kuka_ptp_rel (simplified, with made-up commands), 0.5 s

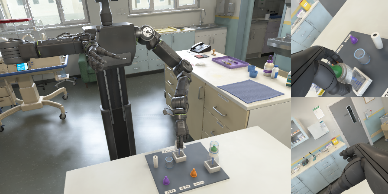R joints 100 50 -92 137 20 -81 165, 527 -89 593, 70 65 -29, 70 -71 7, 81, tips 13 -10 103, 18 89 104, 3 90 105, -11 90 102, -24 88 86. L joints 26 42 -54 89 34 -42 23, 510 199 109, -2 0 -100, -93 37 2, 49, tips 13 -8 104, 20 -70 105, 6 -70 105, -8 -34 55, -18 -33 49. Torso joints 928. Base. Camera 1230 -202 780, -85 28 -44, 35 93 -7

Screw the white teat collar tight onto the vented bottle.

R: PTP_REL {A1 -0.01, A2 -0.10, A3 -0.01, A4 -0.07, A5 -0.01, A6 -0.03, A7 0.00}
L: PTP_REL {A1 -5.21, A2 -13.70, A3 9.41, A4 -0.39, A5 -24.85, A6 -24.23, A7 31.02}
L: GRIP(49.4)
L: SET_little({little_x -0.2, little_y 0.0, little_z 1.9})
